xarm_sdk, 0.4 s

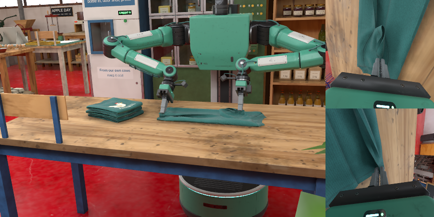R 552 -197 35, 67 0 -74, 74 0 67, 4. L 469 158 44, 49 -1 -87, -87 1 -49, 3. Base. Camera 2070 340 532, -90 -32 -29, -32 95 -5
right.set_servo_cartesian([552.2, -196.6, 35.4, 138.0, 0.0, 89.9])
right.set_gripper_position(35)
left.set_servo_cartesian([469.5, 158.0, 44.0, -150.4, -0.1, -90.6])
left.set_gripper_position(25)
base.move(0.0, 0.0, 0.0)

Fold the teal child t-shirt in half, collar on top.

right.set_servo_cartesian([552.6, -196.0, 39.2, 137.8, 0.4, 89.9])
right.set_gripper_position(243)
left.set_servo_cartesian([469.1, 158.0, 47.9, -150.4, -0.1, -90.6])
left.set_gripper_position(249)
base.move(0.0, -0.1, 0.0)
